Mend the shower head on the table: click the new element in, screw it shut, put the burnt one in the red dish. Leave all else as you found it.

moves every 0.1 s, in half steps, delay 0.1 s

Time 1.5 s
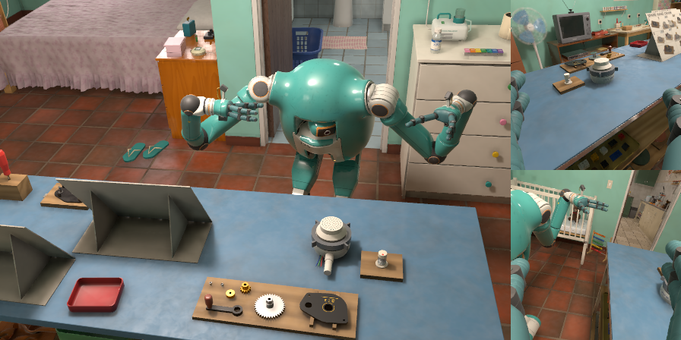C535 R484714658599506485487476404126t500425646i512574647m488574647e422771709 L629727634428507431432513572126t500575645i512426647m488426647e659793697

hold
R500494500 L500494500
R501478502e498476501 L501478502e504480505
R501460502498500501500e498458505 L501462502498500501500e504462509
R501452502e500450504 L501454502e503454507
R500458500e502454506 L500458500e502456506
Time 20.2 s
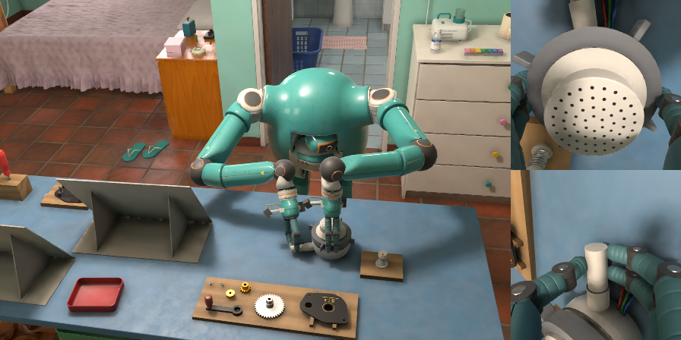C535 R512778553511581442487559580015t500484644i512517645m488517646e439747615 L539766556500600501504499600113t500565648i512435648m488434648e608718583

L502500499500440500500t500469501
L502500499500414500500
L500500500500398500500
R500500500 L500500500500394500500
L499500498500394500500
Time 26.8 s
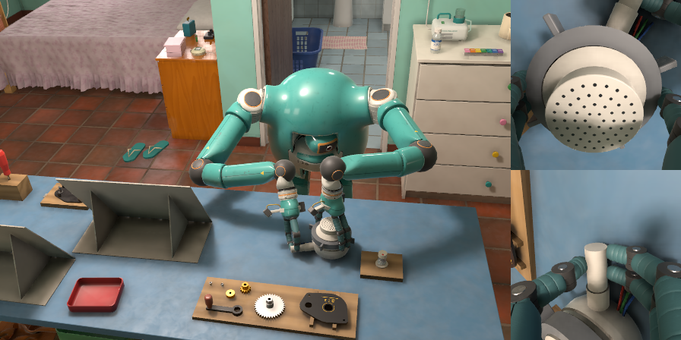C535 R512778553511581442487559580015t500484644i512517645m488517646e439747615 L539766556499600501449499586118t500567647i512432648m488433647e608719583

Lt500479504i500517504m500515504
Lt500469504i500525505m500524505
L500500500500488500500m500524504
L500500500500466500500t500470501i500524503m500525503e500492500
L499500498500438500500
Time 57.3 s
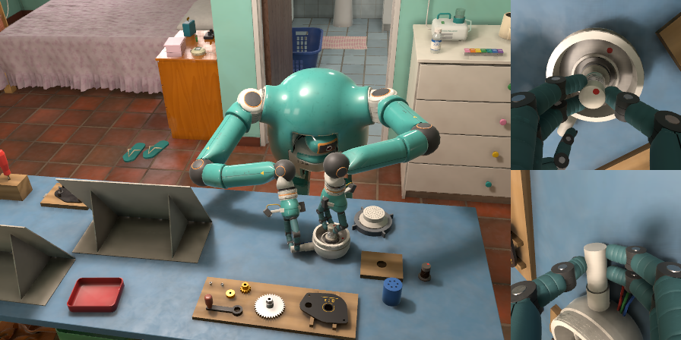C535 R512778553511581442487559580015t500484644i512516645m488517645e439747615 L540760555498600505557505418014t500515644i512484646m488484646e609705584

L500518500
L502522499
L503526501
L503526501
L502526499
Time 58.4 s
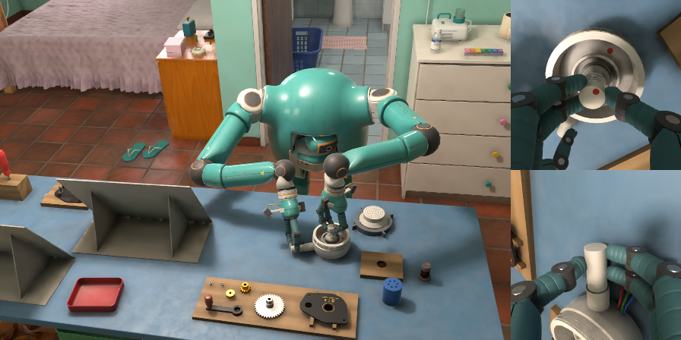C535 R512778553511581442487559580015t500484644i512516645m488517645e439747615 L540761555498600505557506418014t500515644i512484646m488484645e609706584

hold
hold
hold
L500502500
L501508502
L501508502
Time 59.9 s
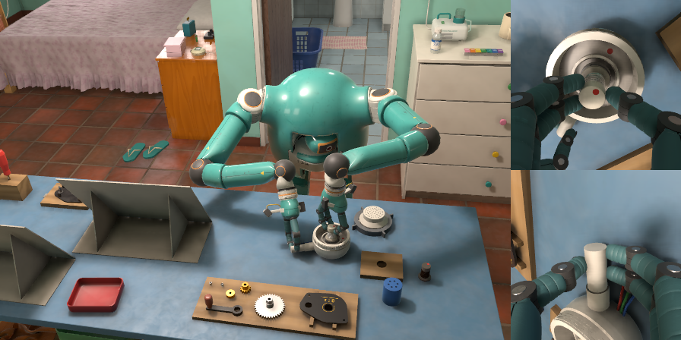C535 R512778553511581442487559580015t500484644i512516645m488517645e439747615 L540760555498600505557505418020t500518644i512481646m488480646e609705584

L501448497498504501500t500524501i500477500m500476500
L512426482490524502500t500528501i500473500m500473500
L525412463481548502500t500525500i500475500m500477500
L540430446471572497500
L549460431465590494500
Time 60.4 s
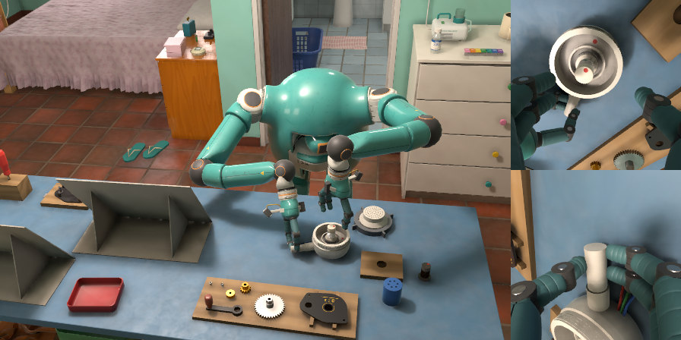C535 R512778553511581442487559580015t500484644i512516645m488517645e439747615 L543744551497600498541500409084t500551646i512450647m488449647e610698586

L553482425462598488500t500503500e545492513
L554492424460600483500
L553496427458598474500
L553502427458596468500
L553510425457592462500
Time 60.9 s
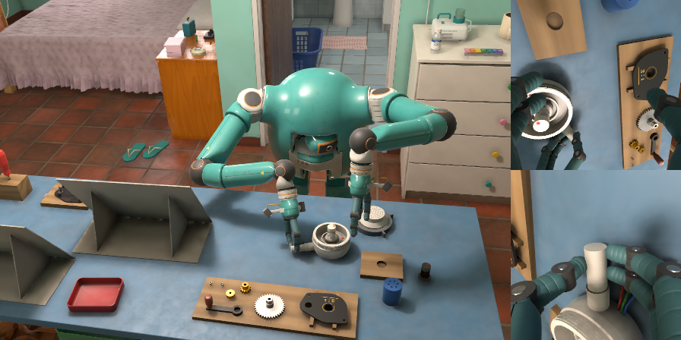C535 R512778553511581442487559580015t500484644i512516645m488517645e439747615 L557738531495594467456468416099t500559646i512442646m488443646e622697590

L553520425458590457500
L553538425457586451500
L552558429455580447500e544528516
L544584440462566451500e534534509
L533596455470548461500e522542506
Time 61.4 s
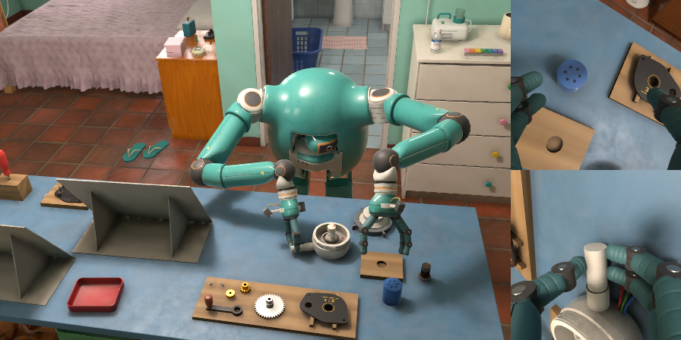C535 R512778553511581442487559580015t500484644i512516645m488517645e439747615 L571745510492577437402481489100t500559646i512442646m488443646e634703593

L519568474483526477500
L508524492494510492500
L500500500
hold
L500502500t500494500i500505500m500505500
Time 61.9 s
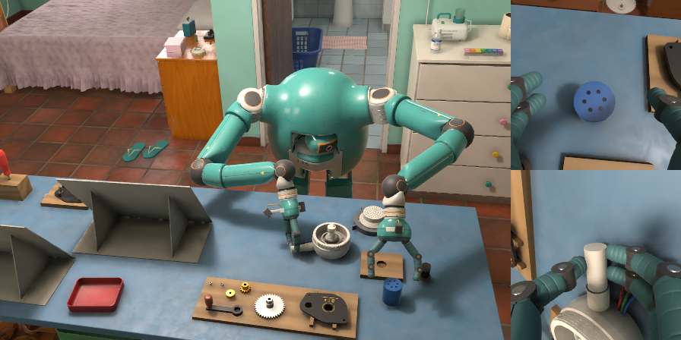C535 R512778553511581442487559580015t500484644i512516645m488517645e439747615 L576758503491569429401501514100t500559646i512442646m488442646e637709594

L500522500t500486500i500512500m500512500
L500540500i500513500m500512500
L500546500i500512500m500512500
L500540500i500512500m500512500
L500530500t500497500i500512500m500512500
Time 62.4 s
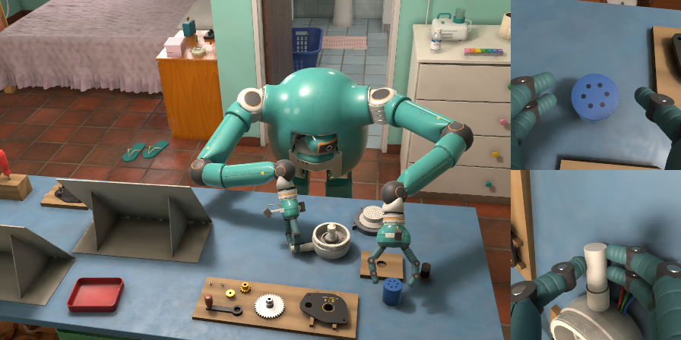C535 R512778553511581442487559580015t500484644i512516645m488517645e439747615 L576764503491570429401500513076t500547646i512453646m488453646e637712594

L500518500t500495500i500512500m500512500
Lt500492500i500510500m500510500
L501504502t500489500i500505500m500505500
Lt500488500i500504500m500504500
Lt500497499i500504499m500504499
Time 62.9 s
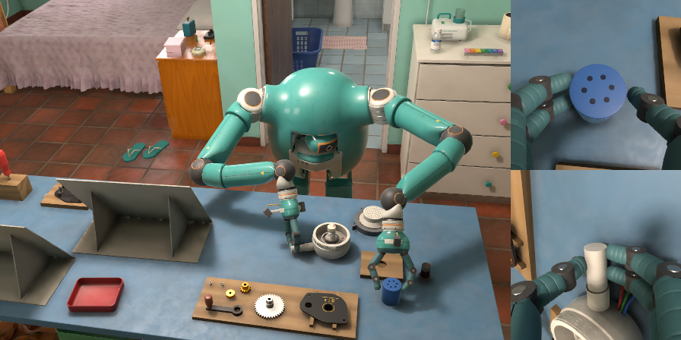C535 R512778553511581442487559580015t500484644i512516645m488517645e439747615 L576770503491570429401500513050t500538646i512470647m488470647e636714593

Rt500524488m500481492 Lt500489497i500512497m500512497
Lt500479494i500520495m500520495
Lt500472490i500522493m500522493
L500496500t500473491i500520494m500520494
L500490500t500474492
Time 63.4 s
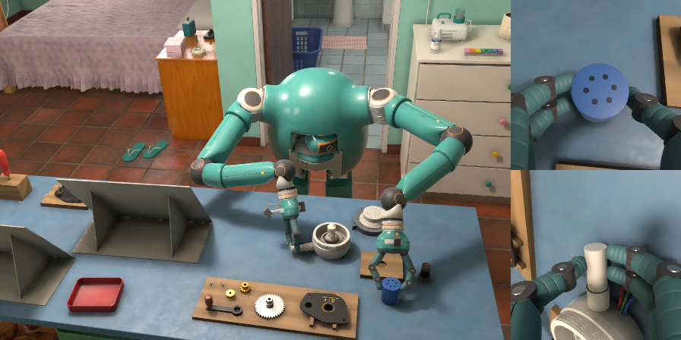C535 R512778553511581442487559580015t500484644i512516645m488517645e439747615 L576770503491570429401500513043t500534645i512474646m488474646e637714593

L500476500t500476493i500519495
L496462506t500477493i500518495m500519495
L483442531502504499500t500478494i500517495m500518495
L469426564503508501500t500479494m500517495e517452514
L460426585504512500500t500479495i500516496
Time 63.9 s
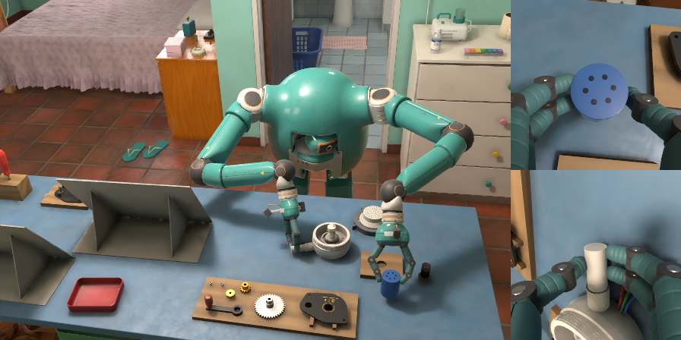C535 R512778553511581442487559580015t500484644i512516645m488517645e439747615 L574762506490570429401500514042t500533645i512474646m488474646e638710594

L455434593504514500500t500480495m500517496
L452438595504514500500m500516496
L452438595504514500500t500481495i500515496
L452440595504514500500
L448446597504514500500t500482496i500514496m500515496
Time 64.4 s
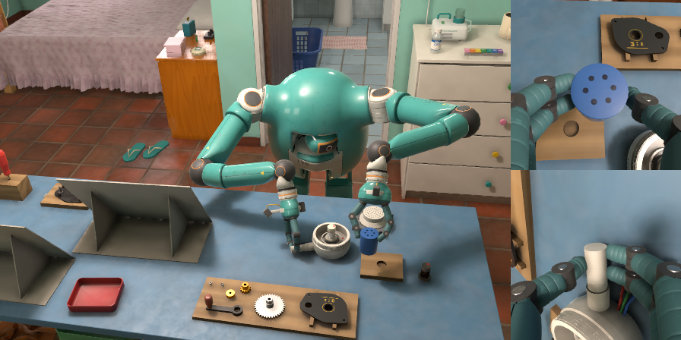C535 R512778553511581442487559580015t500484644i512516645m488517645e439747615 L562743530481572433403499526043t500533645i512474646m488474646e642700599

L439464596503516501500e484472498
L430486591498520501500e479478492
L428530566494520501500m500514496
L432562540494518501500
L456552519496512502500
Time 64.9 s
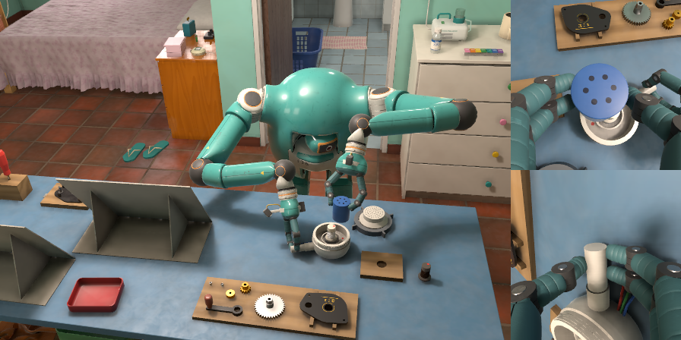C535 R512778553511581442487559580015t500484644i512516645m488517645e439747615 L545738554471571436409499541043t500534645i512474646m488474646e637695597

hold
L500502500
hold
L501504497
L506524498505500496500
